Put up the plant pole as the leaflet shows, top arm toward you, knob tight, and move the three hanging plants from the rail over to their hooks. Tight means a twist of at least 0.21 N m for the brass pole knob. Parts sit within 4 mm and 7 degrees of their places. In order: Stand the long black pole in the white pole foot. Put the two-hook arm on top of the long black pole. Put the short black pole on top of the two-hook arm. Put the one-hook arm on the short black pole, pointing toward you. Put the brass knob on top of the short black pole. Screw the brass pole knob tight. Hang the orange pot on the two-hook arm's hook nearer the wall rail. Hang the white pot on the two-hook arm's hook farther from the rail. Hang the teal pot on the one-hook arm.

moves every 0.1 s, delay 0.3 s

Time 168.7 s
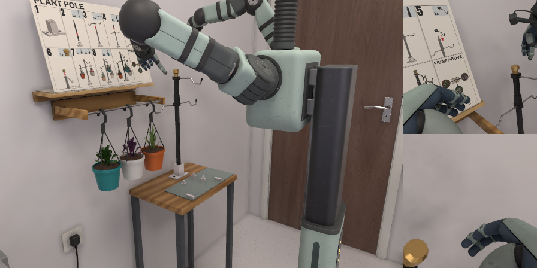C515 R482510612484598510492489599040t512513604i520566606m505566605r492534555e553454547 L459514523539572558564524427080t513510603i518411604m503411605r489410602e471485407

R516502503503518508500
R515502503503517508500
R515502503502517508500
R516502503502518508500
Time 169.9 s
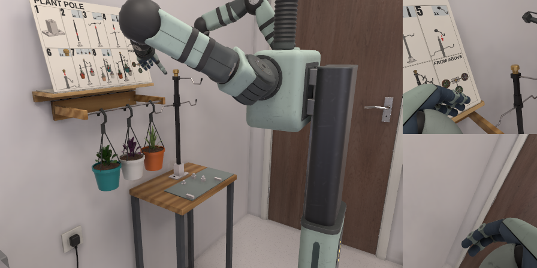C515 R499513617467586539566491575040t512513604i520566606m505566605r492534555e552454546 L459514523539572558564524427080t513510603i518411604m503411605r489410602e471485407

R513501502502515507500
R511501502502512506500e492504497
R508501502501509504500e493503495
R505500501501505502500e495502497
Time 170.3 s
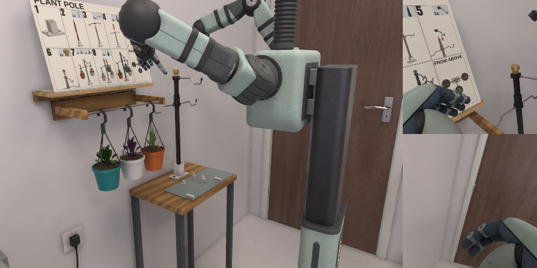C515 R505513618468581550582497557040t512513604i520566606m505566605r492534555e550456547 L459514523539572558564524427080t513510603i518411604m503411605r489410602e471485407

R503500500e496502499
hold
hold
hold
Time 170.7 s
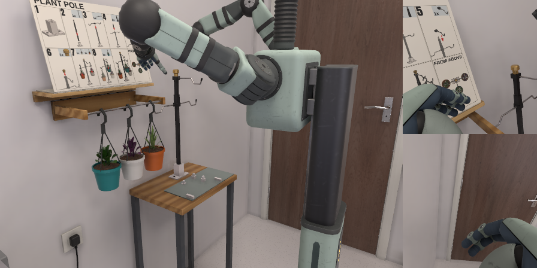C515 R506514619469579554587500550040t512513604i520566606m505566605r492534555e548456545 L459514523539572558564524427080t513510603i518411604m503411605r489410602e471484407

hold
hold
R501499501
hold
R502500501
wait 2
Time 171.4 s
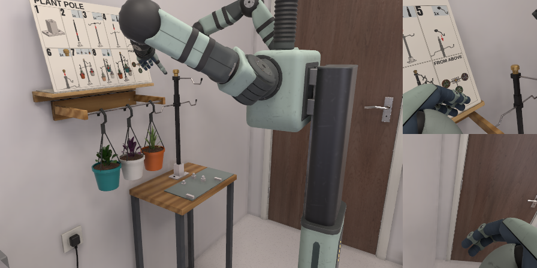C515 R506513619470579554587499550040t512513604i520566606m505566605r492534555e548456545 L459514523539571558564524427080t513510603i518411604m503411605r489410602e471485407

B499501503
B495505512
B490511525
B484517538
B478522550
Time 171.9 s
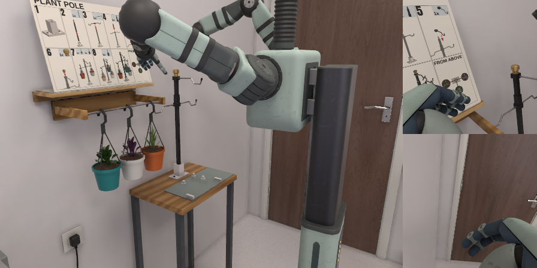C515 R506514619469579553586499551040t512513604i520566606m505566605r492534555e548456544 L459514522539572558564524427080t513510603i518411604m503411605r489410602e472485405

B473526560
B470530569
B468532575
B466533578
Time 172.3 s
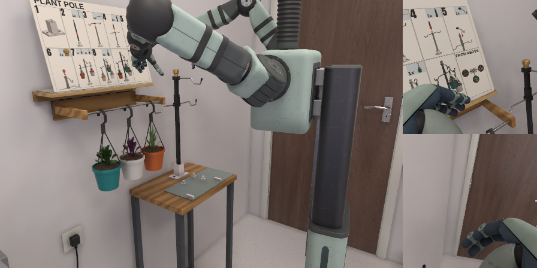C515 R491514600463579549580500560040t512513604i520566606m505566605r492534555e542456528 L456514499532572562573524435080t513510603i518411604m503411605r489410602e485485380

B465533579
B465532578
B467531574
B470529568
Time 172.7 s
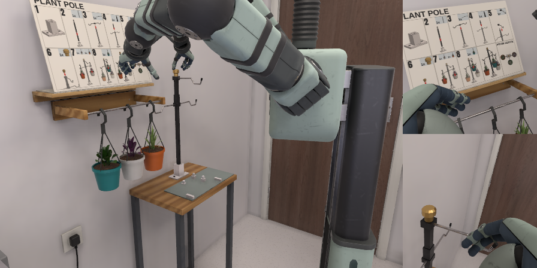C515 R471514560454579540565499576040t512513604i520566606m505566605r492534555e535456501 L458514453518571568585524453080t513510603i518411604m503411605r489410602e513485344

B475525560
B479521550
B484516538
B490511524
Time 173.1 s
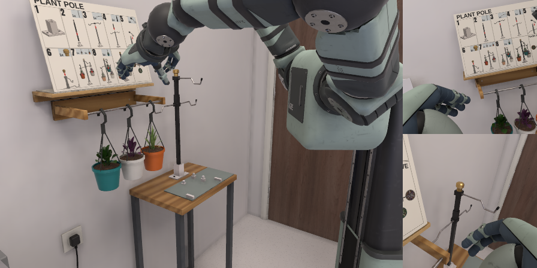C515 R461513519446579530548499588040t512513604i520566606m505566605r492534555e535456477 L471513412503571570593524471080t513510603i518411604m503411605r489410602e544484319

B496505511
hold
hold
hold
